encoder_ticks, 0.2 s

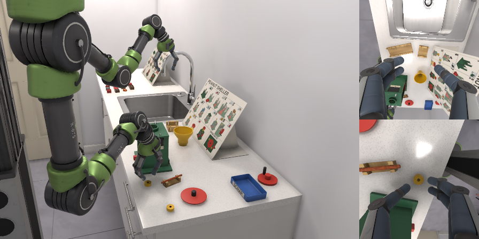R joints -51 -6 112 -20 -75 -147, 347 62 57, -7 -2 -100, -95 -30 7, 35, tips 0 -27 145, 12 25 147, -12 26 147. L joints 41 43 89 27 -100 148, 577 589 332, 0 0 -100, 100 -6 0, 62, tips 0 40 146, 12 -39 147, -12 -39 147. Torso joints 774. Base. Camera 115 -904 709, 32 86 -39, 94 -33 3
1466,1982,3317,1824,1191,380,35,0,-27,145,12,25,147,-12,26,147,2516,2535,3063,2358,914,3732,62,0,40,146,12,-39,147,-12,-39,147,774,0,0,2048

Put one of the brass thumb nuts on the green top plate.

1467,1978,3279,1821,1231,393,35,0,-27,145,12,26,147,-12,25,147,2516,2535,3063,2358,915,3732,62,0,41,145,12,-39,147,-12,-39,147,774,0,0,2048
